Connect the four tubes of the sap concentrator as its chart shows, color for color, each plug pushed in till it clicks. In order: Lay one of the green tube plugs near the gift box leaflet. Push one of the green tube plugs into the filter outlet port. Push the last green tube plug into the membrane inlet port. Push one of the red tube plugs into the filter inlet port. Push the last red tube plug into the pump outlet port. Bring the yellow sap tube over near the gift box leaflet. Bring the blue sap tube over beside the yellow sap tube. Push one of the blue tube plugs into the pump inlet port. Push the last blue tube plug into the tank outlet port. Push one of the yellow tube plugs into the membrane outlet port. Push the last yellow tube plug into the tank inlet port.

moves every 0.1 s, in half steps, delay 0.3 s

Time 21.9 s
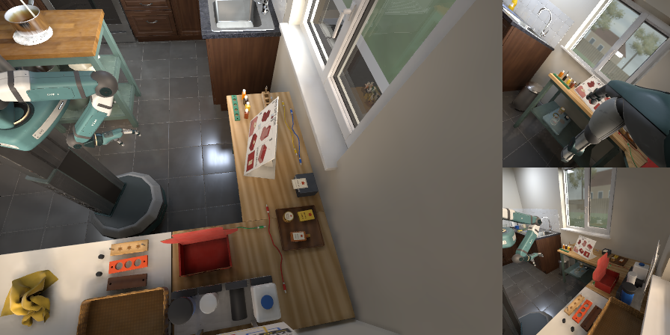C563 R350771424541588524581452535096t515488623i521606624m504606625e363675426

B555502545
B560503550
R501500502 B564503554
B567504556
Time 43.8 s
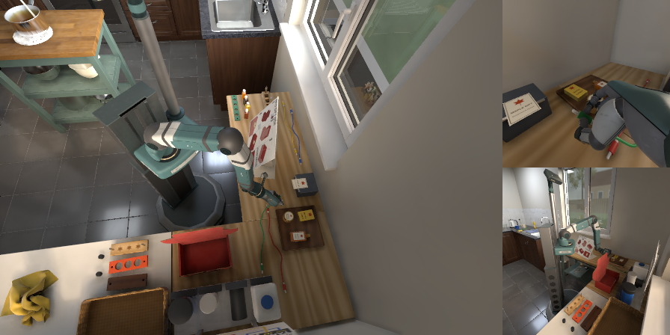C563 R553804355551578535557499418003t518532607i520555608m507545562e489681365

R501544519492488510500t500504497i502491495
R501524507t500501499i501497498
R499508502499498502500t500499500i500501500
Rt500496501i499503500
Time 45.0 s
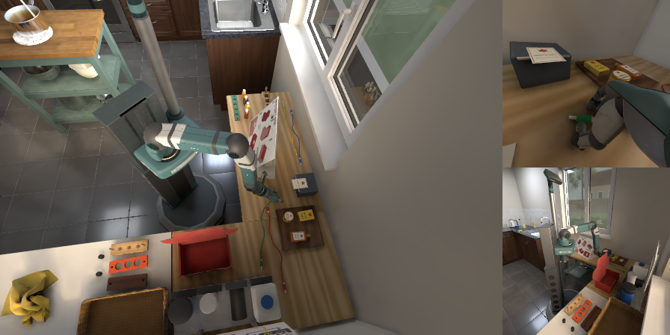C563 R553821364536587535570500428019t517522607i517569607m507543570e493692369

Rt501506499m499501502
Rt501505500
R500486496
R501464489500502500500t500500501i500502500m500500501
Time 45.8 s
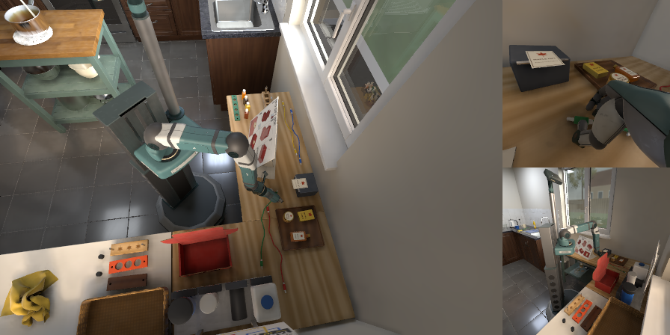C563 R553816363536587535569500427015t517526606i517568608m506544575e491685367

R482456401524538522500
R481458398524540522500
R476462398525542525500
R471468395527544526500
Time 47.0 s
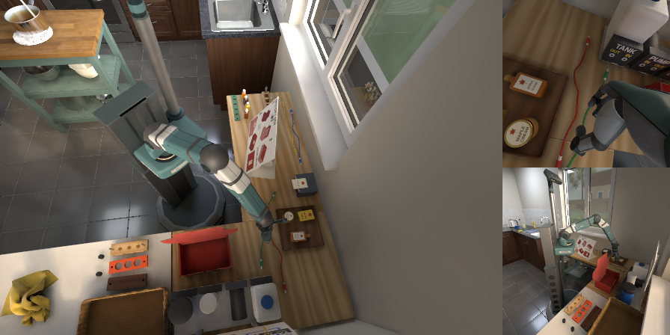C563 R536795305532581549474557422028t516517607i516577608m506544574e474675338

R428532456521544528500
R431536485515534522500
R443532505512522516500
R459524512508514511500
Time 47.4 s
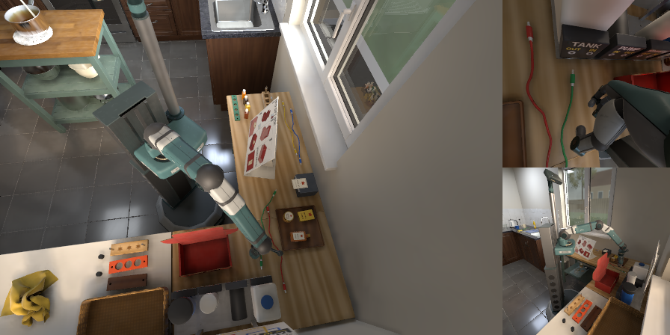C563 R522800287534579551436559451028t516517607i516577608m506544574e469689327

R478514511
R494506506502502501500
R501500503
hold
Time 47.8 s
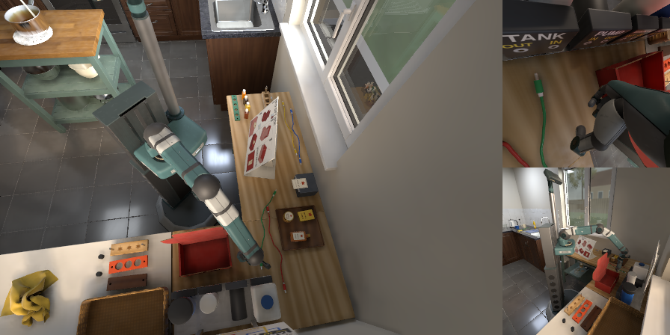C563 R510806287534578552424555466028t516517607i516577608m506544574e467691324

R502500501500500500500
R500500500
hold
hold
hold
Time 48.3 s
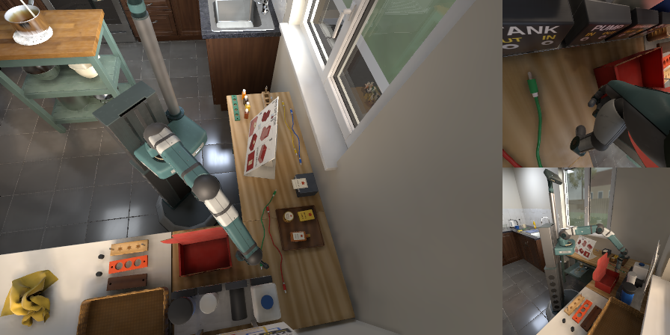C563 R510806288533578552423555467028t516517607i516577608m506544574e467691324

R489498503
R478498506
R475500509
R475500509
R478498506500500500500
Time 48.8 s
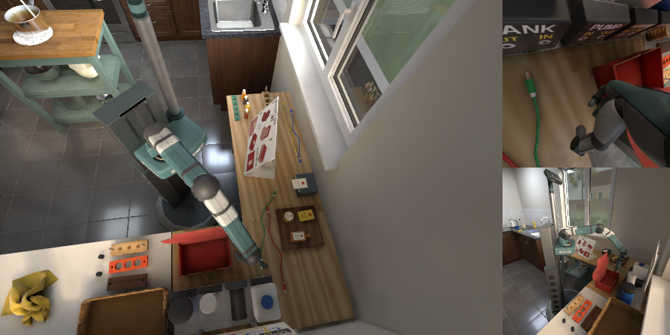C563 R508806288534578552423555467028t516517607i516577608m506544574e466689324

R478500506
R481500505
R481500505500500500500
R478500506
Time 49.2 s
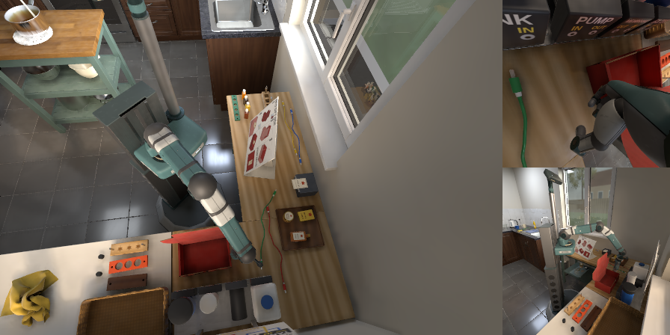C563 R503806290534578552424556467028t516517607i516577608m506544574e464685323

R478498506500500500500
R478498506
R476500507502500501500
R476500507i499500500
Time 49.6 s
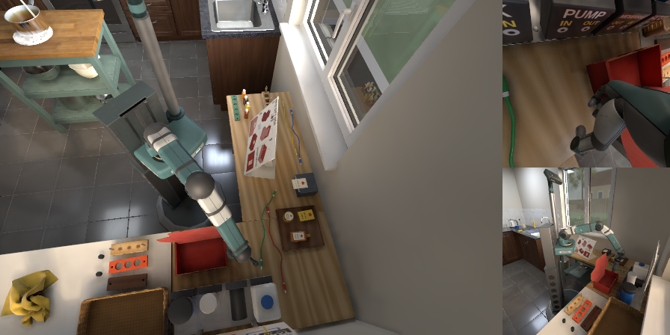C563 R498806291535578553424556467028t516517607i516577608m506544574e462682323

R476498507501500498500
R476498507
R478500506
R481500505
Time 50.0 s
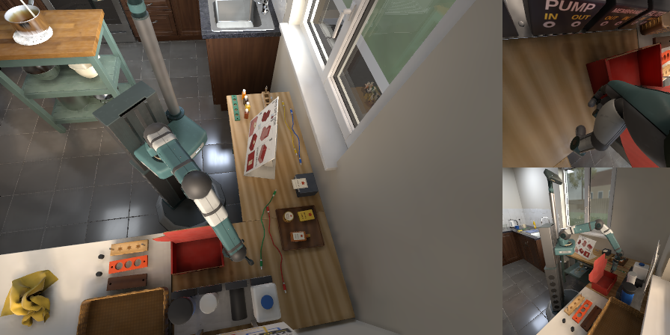C563 R493806292535577553424557468028t516517607i516577608m506544574e460680322

R485500506
R492498502
hold
R500500500
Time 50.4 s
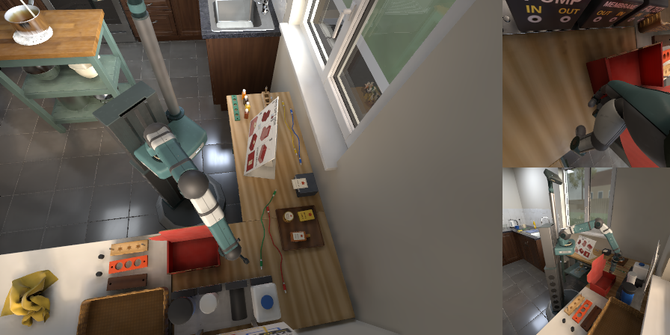C563 R489806294536577553424557468028t516517607i516577608m506544574e458677322

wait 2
R494500503
R488500505500500500500
R483500506
R480500507
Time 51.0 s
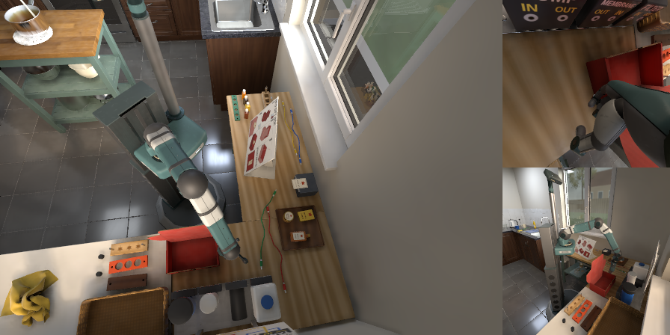C563 R489805294536577553424557468028t516517607i516577608m506544574e458677321

R477498508500500500500
R475498509
R474498511500502500500
R474500511
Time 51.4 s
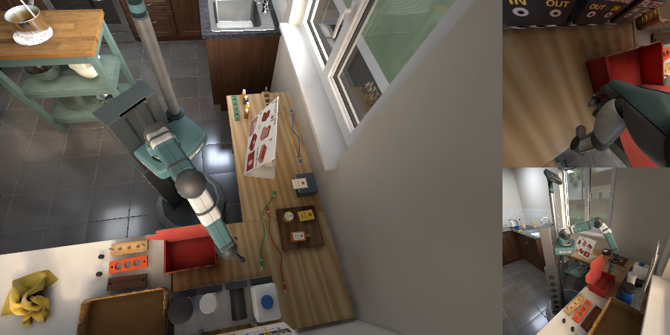C563 R485805295536576554425558468028t516517607i516577608m506544574e456675321

R476500510501500498500
R475500512
R474498511i500500499
R474498511
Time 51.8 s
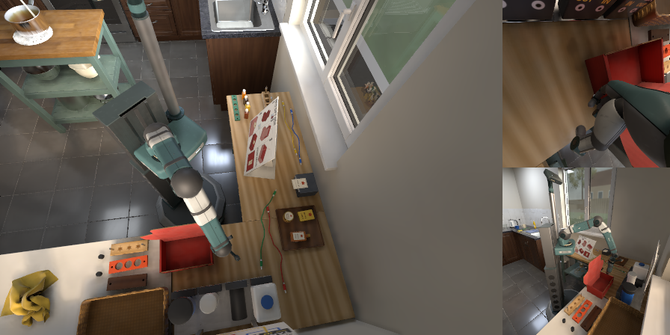C563 R479805297537576553425558469028t516517607i516577608m506544574e453672321

R476498510
R479500509502500501500i500500501
R483500506502500501500
R485500506500500500500
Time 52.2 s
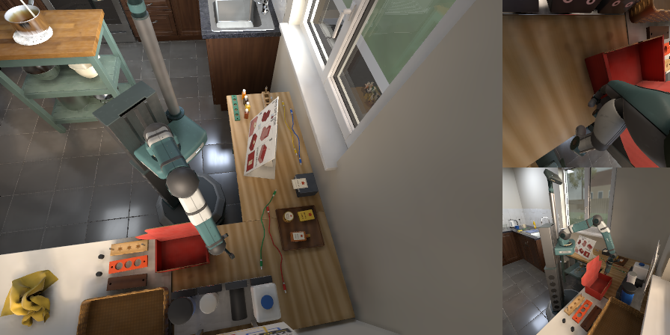C563 R473805300538575554425559469028t516517607i516577607m506544574e451670320

hold
hold
R500500500
hold
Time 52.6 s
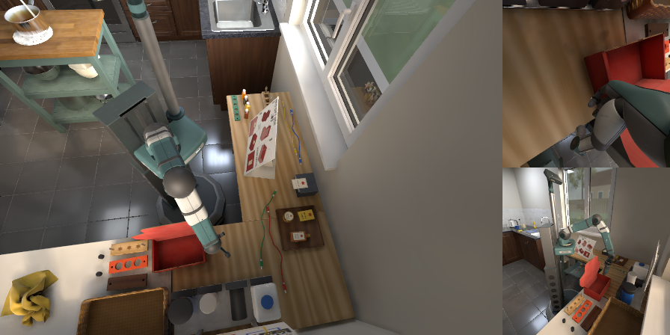C563 R470805301538575554426560470028t516517607i516577608m506544574e449669320

hold
R514484487499490497500
R525468471498478492500
R525454454496462486500
R515448444498450483500
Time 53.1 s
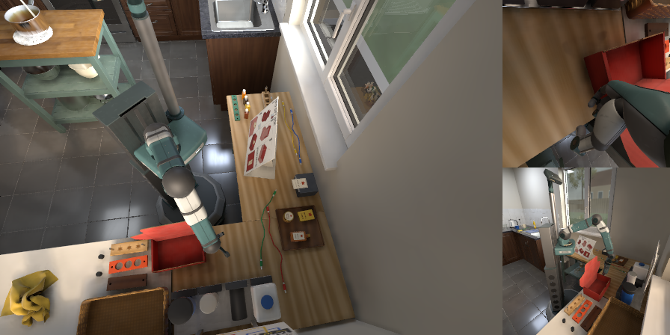C563 R471804300537575555427560468028t516517607i516577608m506544574e449669320

R498448437499442481500
R482454437497438480500
R471460441496436482500
R466462445497434485500
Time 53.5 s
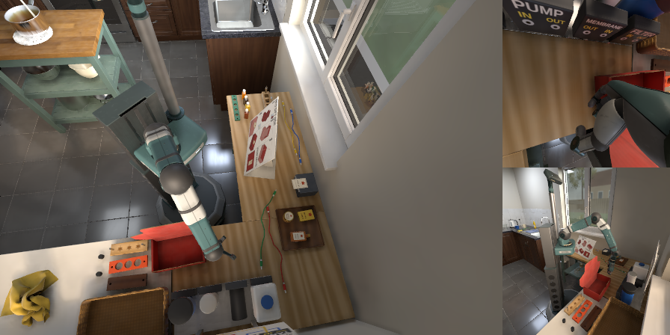C563 R474793289525572565450567445028t516517607i516577608m506544574e446665321

R462468449499432486500
R453476453498434487500
R439486462500434488500
R424496467501434489500
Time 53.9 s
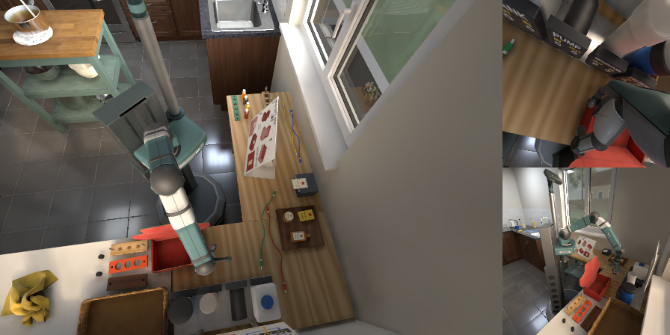C563 R466785277500571570491570429028t516517607i516577608m506544574e440664318

R412510474503436490500
R403520481503438490500
R399528485505440491500
R402534487505444491500
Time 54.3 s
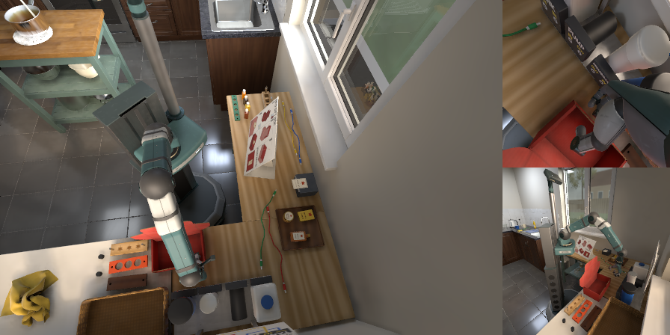C563 R449784269473572564530569435028t516517607i516577608m506544574e432665315

R417554489504454493500
R437576490501464494500
R461586492500476496500
R479582497501488498500
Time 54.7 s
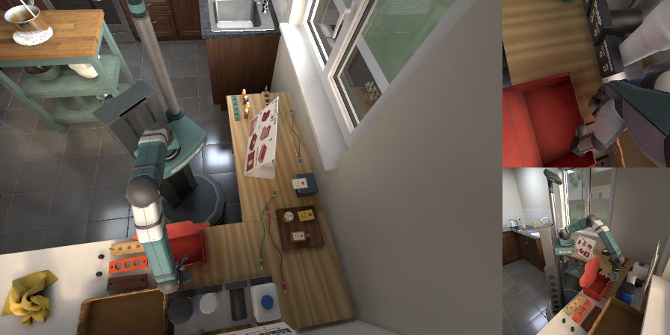C563 R427792266454573551557568455028t516517607i516577608m506544574e423671310

R489568503
R497548505498498499500
R501524503
R501508503
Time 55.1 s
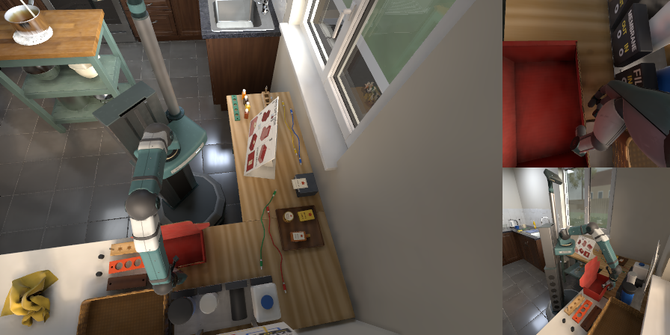C563 R421810265450573547564568463028t516517607i516577608m506544574e420684304

hold
hold
R500498504
R499498511
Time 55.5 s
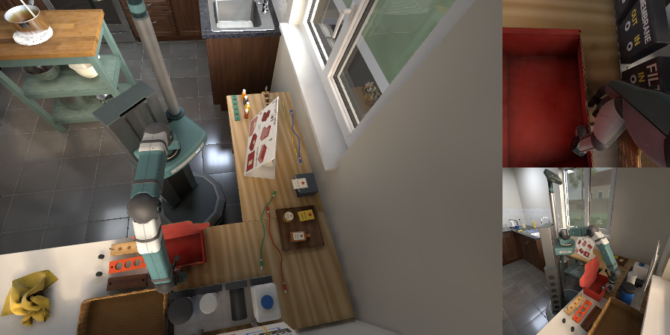C563 R421813265450573546564567462028t516517607i516577608m506544574e420686304

R495498518
R495498522
R496500520
R498500517
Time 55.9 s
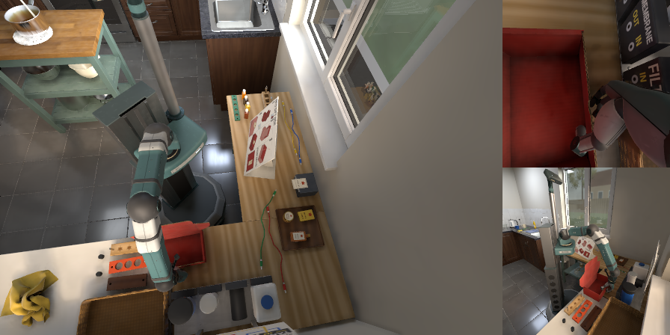C563 R420813267450574546564567462028t516517607i516577608m506544574e420685304

R498500512
R498500508i500500499
hold
hold
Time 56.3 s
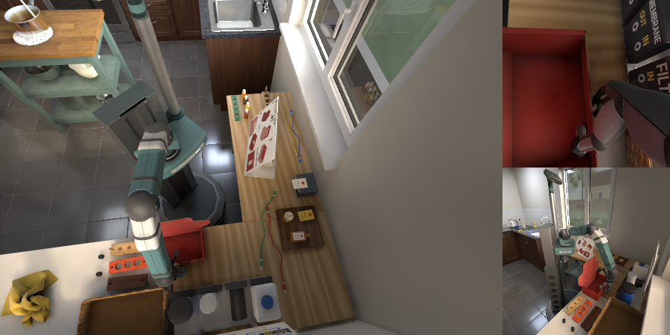C563 R419813271450574546564567462028t516517607i516577608m506544574e420682305

hold
R502476496
R504450493i500500501
R516426493498498499500
R533414493496492500500t501505500i501495501
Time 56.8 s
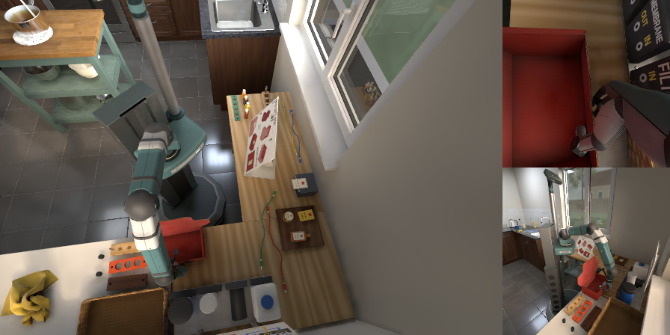C563 R419812271450574546564567462028t516517607i516577607m506544574e420681305

R557418495492486498500i501490500
R581434499488480498500i500495500
R598458504483476498500t500502500i501495500
R609478510480474496500
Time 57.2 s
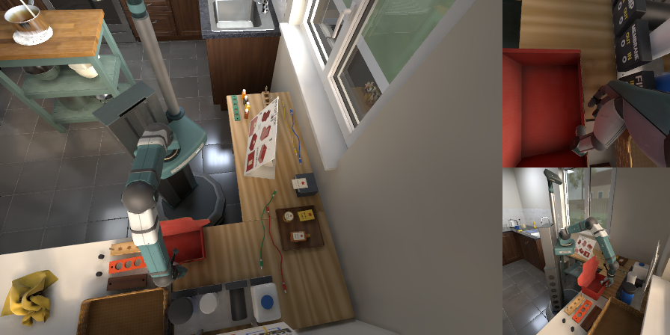C563 R424796269448575541566566463024t517519607i517574608m506544574e423668311

R612490512479472493500t500501500
R613494510477472492500t500503500
R612500509476474489500t500504500
R612504509475476488500t500501499i500498499
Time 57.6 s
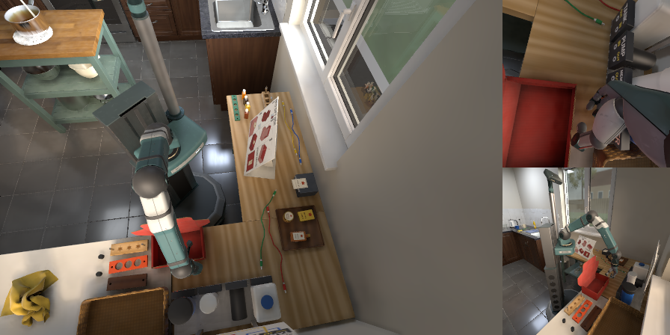C563 R446788270445581521574559468018t517523607i518568608m506544574e435660319

R612512509475476486500t500503498i500495498m500500498
R611518506474476486500t500501499i500498499m500499500
R609526505471478482500t501505499i501496499m500500498
R608534503469480481500t500500501i499503501m500500501
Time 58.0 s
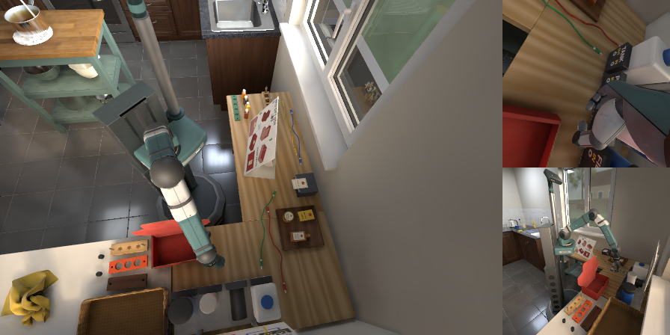C563 R470788271450587495584547474014t517526606i518566608m506544574e447659325

R605540501470482479500i499503501
R603546500471482477500
R602548501471484477500
R598550500471484477500
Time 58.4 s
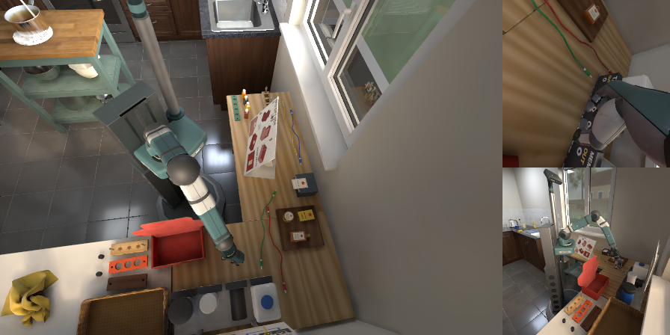C563 R494795270464588470593531480011t517528606i518565607m506543573e457666327

R590546499473486478500
R578540500477488480500
R560530499482492483500
R541522500489494487500
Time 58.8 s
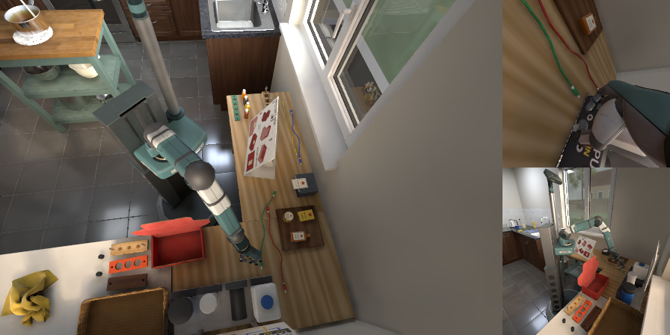C563 R516804269483584449598512487013t517527606i517567608m506543574e467679328

R522514501492498493500
hold
R502500501500500500500
hold
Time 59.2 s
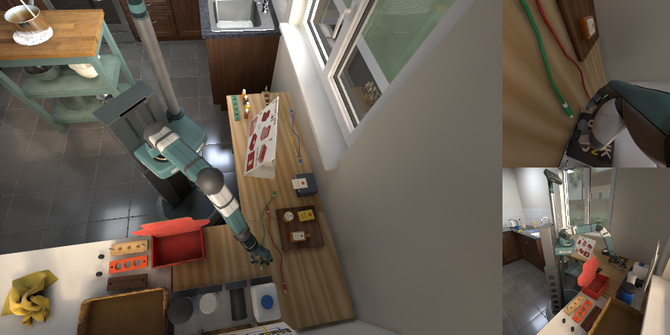C563 R528810269495579439600501492013t517527606i517567608m506543574e471688329

R500500500
hold
hold
hold
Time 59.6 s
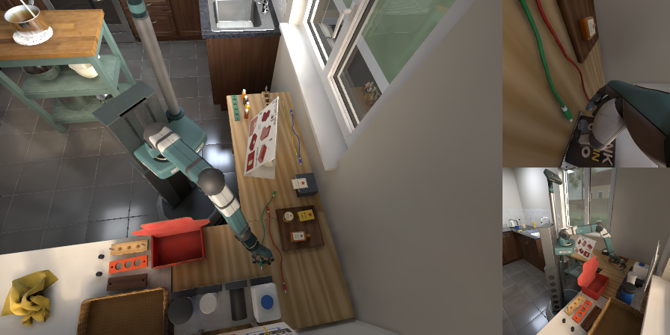C563 R528810269495579439600500492013t517527606i517567608m506543574e471688329

R500522500t500502500i500498500
R500544500t501505498i501495498m500500498
R501548498t500502499i500498499m500500499
R501538498t500503501i500496501m500500501
R499522502i500496501
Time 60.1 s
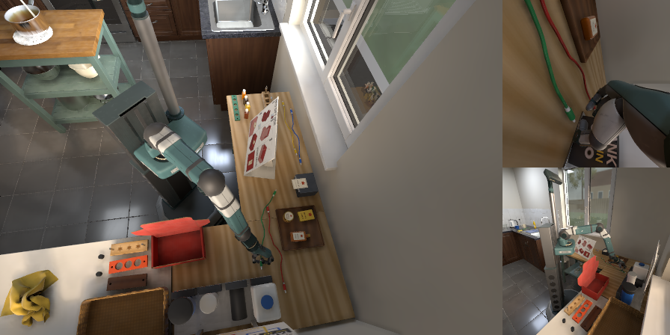C563 R528815269495579439600501492010t517529606i518565607m506543573e472693328

R499508502t500502501
R500502500t501503500i501495500
R500502500t501503500i501495500
R500502500t500503500i500499500
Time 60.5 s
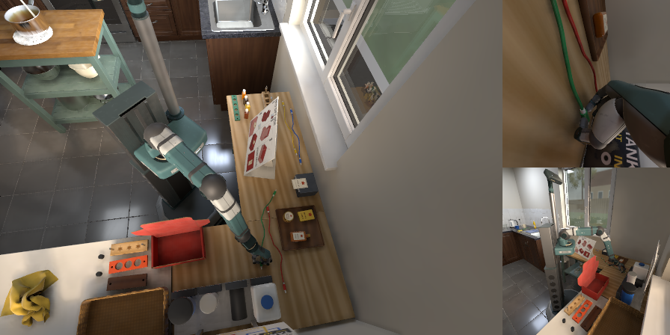C563 R528820268495579439600500492005t517532607i518561608m506543574e472698328

R500504500t500502498i500497498m500500499
Rt501506496i501493495m500500497
Rt501509495i502490494
Rm500500497
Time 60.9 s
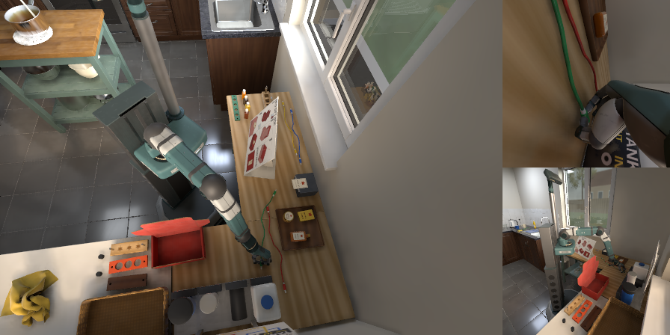C563 R528820268495579439600500492002t517534607i518559608m506543574e472698328

Rt501510496i502489495m500500497
R499498502i502489494m500500497
R499478502t502510495m500500497
R501452498498500499500
R500426496494498499500i502488493m500500497
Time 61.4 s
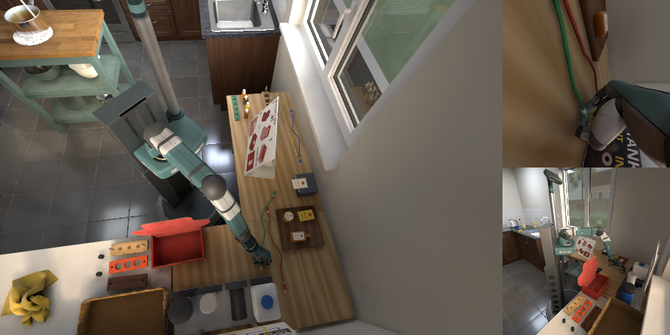C563 R528820268495579439600500492002t517534606i518558608m506543570e472698328

R501410494488494500500
R501400489479490500500m500500497
R502398485470486500500
R503396481467484502500
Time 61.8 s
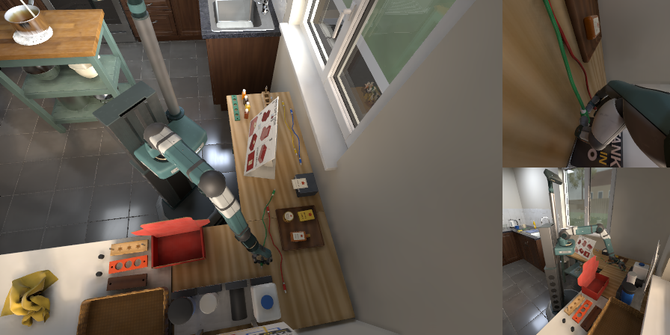C563 R528809268496577436600500494002t518534606i518558608m506544566e471686329

R504396480467486502500m500501499
R503396479465488501500
R500398479465490501500
R498398478469492503500
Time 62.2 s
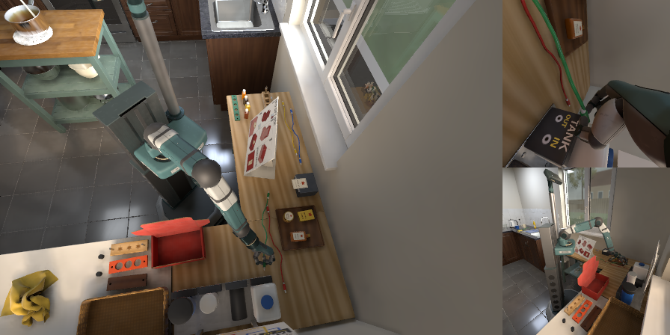C563 R529786265503562421600500504002t519534606i518558608m506544564e467672332

R496398477470494504500
R494396474471496502500
R492398473474498502500
R490398472478500502500
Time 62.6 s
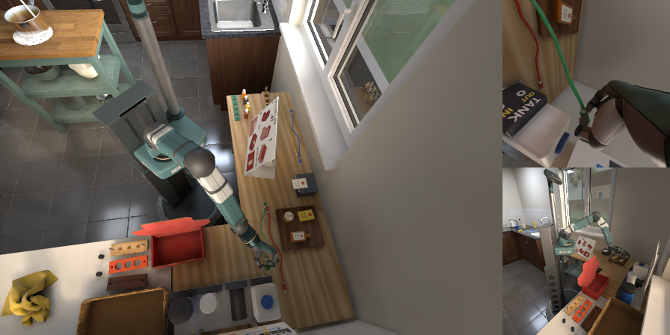C563 R530762260509541409599504512003t519534606i518558608m506544563e462660336

R489398471481500501500
R484398471481502501500
R476402469483504502500
R456424471488506505500
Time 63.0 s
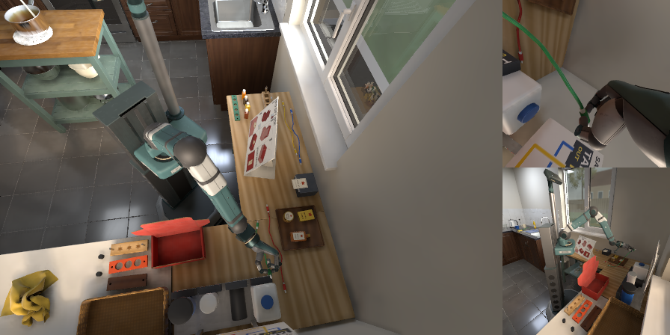C563 R528739254510524403599507512003t519534606i518558608m506544563e456651340

R433454477494508511500
R421504490501508514500
R419548501508510514500
R424574506513510514500
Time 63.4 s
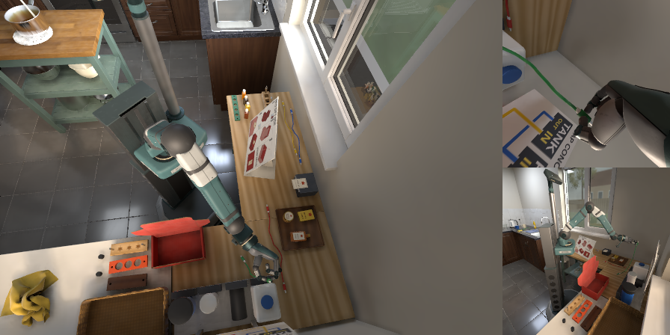C563 R521721248506514401599511508003t519533607i518558608m506544563e448642344

R424580506515510515500t499511494m500501499
R424578509516510513500
R426578510516510513500
R426580510516510513500
